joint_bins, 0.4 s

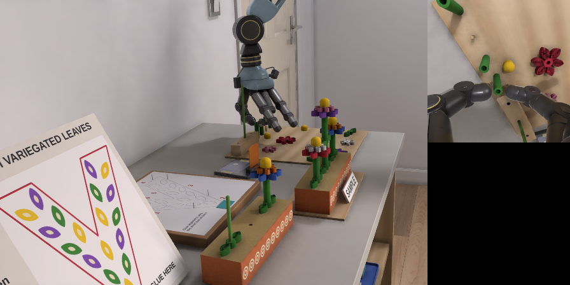R joints 20 57 33 97 -41 42 -119, 738 44 49, -6 2 -100, -89 46 6, 18, tips 0 -22 157, 30 125 157, 0 19 160, -30 125 157. Torso joints 580. Camera 167 1375 442, 46 -84 -29, -89 -46 -7

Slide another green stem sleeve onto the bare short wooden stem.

127 130 127 127 127 127 129 10 128 132 128 128 128 128 128 123 128 128 128 128 128
